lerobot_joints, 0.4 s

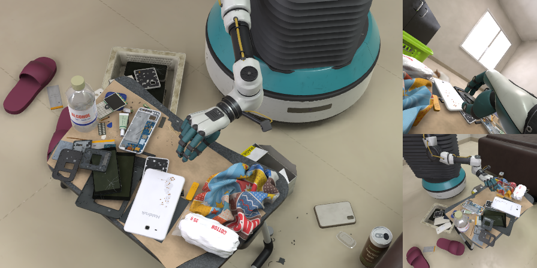R joints 25 10 88 105 57 -86, 557 -414 336, 38 -59 -71, 37 -60 71, 22, tips 15 28 124, 23 65 126, 7 65 125, -10 40 64, -21 39 59. Torso joints 17. Camera 1507 -548 1716, -59 10 -80, 14 99 3
{"j1.pos": 24.7, "j2.pos": 10.3, "j3.pos": 87.5, "j4.pos": 105.0, "j5.pos": 56.6, "j6.pos": -86.1, "grip.pos": 23, "thumb_x.pos": 15.2, "thumb_y.pos": 28.1, "thumb_z.pos": 124.3, "index_x.pos": 23.4, "index_y.pos": 65.1, "index_z.pos": 125.6, "middle_x.pos": 6.6, "middle_y.pos": 65.4, "middle_z.pos": 125.0, "ring_x.pos": -10.0, "ring_y.pos": 40.3, "ring_z.pos": 64.4, "little_x.pos": -21.3, "little_y.pos": 38.8, "little_z.pos": 58.7, "t1.pos": 17.0}

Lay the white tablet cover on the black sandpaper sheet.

{"j1.pos": 17.6, "j2.pos": 14.9, "j3.pos": 103.6, "j4.pos": 114.1, "j5.pos": 61.5, "j6.pos": -95.3, "grip.pos": 24, "thumb_x.pos": 14.6, "thumb_y.pos": 27.9, "thumb_z.pos": 124.4, "index_x.pos": 23.4, "index_y.pos": 65.0, "index_z.pos": 125.7, "middle_x.pos": 6.7, "middle_y.pos": 65.5, "middle_z.pos": 125.0, "ring_x.pos": -10.0, "ring_y.pos": 40.3, "ring_z.pos": 65.4, "little_x.pos": -20.5, "little_y.pos": 38.9, "little_z.pos": 58.7, "t1.pos": 17.0}
